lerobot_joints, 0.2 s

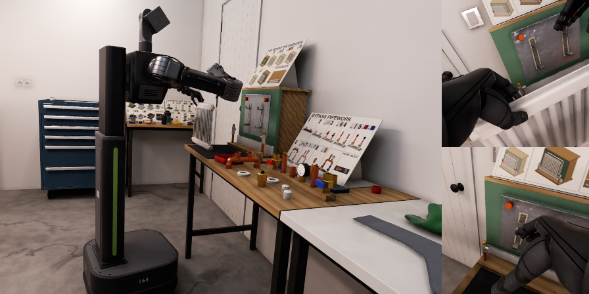R joints 73 35 -64 120 41 -79 97, 534 -13 1100, 20 53 -83, 98 -18 12, 81, tips 12 -10 103, 17 86 105, 3 89 105, -10 89 103, -24 85 87. L joints 43 76 -44 130 65 -43 49, 475 197 1042, 13 -45 -89, -95 20 -24, 18, tips 12 -24 105, 17 -55 105, 3 -54 105, -11 -52 103, -23 -53 92. Torso joints 736. Base. Camera -428 -1475 1078, 54 83 -16, 84 -54 7
{"right_j1.pos": 72.8, "right_j2.pos": 35.4, "right_j3.pos": -64.3, "right_j4.pos": 120.4, "right_j5.pos": 40.5, "right_j6.pos": -78.6, "right_j7.pos": 97.3, "right_grip.pos": 100, "right_thumb_x.pos": 12.4, "right_thumb_y.pos": -10.4, "right_thumb_z.pos": 102.9, "right_index_x.pos": 17.3, "right_index_y.pos": 85.6, "right_index_z.pos": 105.3, "right_middle_x.pos": 3.2, "right_middle_y.pos": 89.1, "right_middle_z.pos": 105.3, "right_ring_x.pos": -10.4, "right_ring_y.pos": 89.0, "right_ring_z.pos": 102.7, "right_little_x.pos": -23.5, "right_little_y.pos": 84.8, "right_little_z.pos": 87.5, "left_j1.pos": 43.4, "left_j2.pos": 76.4, "left_j3.pos": -44.3, "left_j4.pos": 130.2, "left_j5.pos": 65.2, "left_j6.pos": -42.5, "left_j7.pos": 49.2, "left_grip.pos": 22, "left_thumb_x.pos": 12.4, "left_thumb_y.pos": -23.9, "left_thumb_z.pos": 104.6, "left_index_x.pos": 17.1, "left_index_y.pos": -54.7, "left_index_z.pos": 105.2, "left_middle_x.pos": 2.7, "left_middle_y.pos": -53.6, "left_middle_z.pos": 105.1, "left_ring_x.pos": -10.9, "left_ring_y.pos": -52.3, "left_ring_z.pos": 102.8, "left_little_x.pos": -23.5, "left_little_y.pos": -52.8, "left_little_z.pos": 91.9, "t1.pos": 736.2, "forward.pos": 0.0, "left.pos": 0.0, "turn_left.pos": 0.0}

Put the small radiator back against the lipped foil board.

{"right_j1.pos": 72.6, "right_j2.pos": 35.6, "right_j3.pos": -64.3, "right_j4.pos": 120.5, "right_j5.pos": 40.4, "right_j6.pos": -78.4, "right_j7.pos": 97.3, "right_grip.pos": 100, "right_thumb_x.pos": 12.3, "right_thumb_y.pos": -10.3, "right_thumb_z.pos": 103.6, "right_index_x.pos": 17.1, "right_index_y.pos": 88.4, "right_index_z.pos": 104.7, "right_middle_x.pos": 3.1, "right_middle_y.pos": 89.7, "right_middle_z.pos": 105.0, "right_ring_x.pos": -10.3, "right_ring_y.pos": 89.5, "right_ring_z.pos": 102.6, "right_little_x.pos": -23.7, "right_little_y.pos": 87.9, "right_little_z.pos": 85.5, "left_j1.pos": 43.5, "left_j2.pos": 76.5, "left_j3.pos": -44.2, "left_j4.pos": 130.5, "left_j5.pos": 64.9, "left_j6.pos": -42.7, "left_j7.pos": 49.7, "left_grip.pos": 3, "left_thumb_x.pos": 16.4, "left_thumb_y.pos": -44.8, "left_thumb_z.pos": 97.6, "left_index_x.pos": 17.1, "left_index_y.pos": -44.7, "left_index_z.pos": 102.1, "left_middle_x.pos": 3.8, "left_middle_y.pos": -49.4, "left_middle_z.pos": 103.1, "left_ring_x.pos": -10.6, "left_ring_y.pos": -49.7, "left_ring_z.pos": 101.9, "left_little_x.pos": -23.3, "left_little_y.pos": -50.7, "left_little_z.pos": 91.1, "t1.pos": 736.5, "forward.pos": -0.2, "left.pos": 0.0, "turn_left.pos": 0.0}
